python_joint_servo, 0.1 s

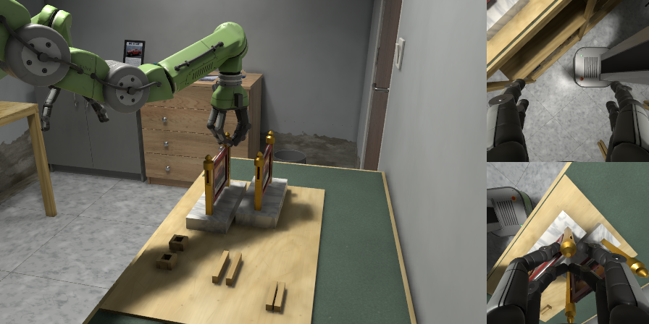R joints -8 37 14 58 127 140 138, 631 -120 180, 0 1 -100, 100 -7 0, 23, tips 18 -18 147, 18 21 147, -18 7 143, -18 -7 143. L joints 1 -60 79 100 125 164 112, 307 128 222, -1 -30 -95, -100 2 0, 126, tips 18 74 147, 18 -74 147, -18 -74 147, -18 74 147. Torso joints 812. Base. Camera 58 -990 549, 54 75 -38, 82 -58 1
right.servo_j([-0.135, 0.652, 0.236, 1.015, 2.210, 2.447, 2.410])
right.gripper.move(0.023)
right.move_thumb(0.018, -0.018, 0.147)
right.move_index(0.018, 0.021, 0.147)
right.move_middle(-0.018, 0.007, 0.143)
right.move_ring(-0.018, -0.007, 0.143)
left.servo_j([0.024, -1.052, 1.378, 1.747, 2.182, 2.869, 1.957])
left.gripper.move(0.126)
left.move_thumb(0.018, 0.074, 0.147)
left.move_index(0.018, -0.074, 0.147)
left.move_middle(-0.018, -0.074, 0.147)
left.move_ring(-0.018, 0.074, 0.147)
torso.move(0.812)
base.move(0.000, 0.000, 0.000)

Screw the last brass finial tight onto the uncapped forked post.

right.servo_j([-0.138, 0.673, 0.257, 0.947, 2.238, 2.396, 2.029])
right.gripper.move(0.030)
right.move_thumb(0.018, -0.023, 0.147)
right.move_index(0.018, 0.026, 0.147)
right.move_middle(-0.018, 0.014, 0.144)
right.move_ring(-0.018, -0.015, 0.144)
left.servo_j([0.024, -1.054, 1.377, 1.750, 2.182, 2.869, 1.957])
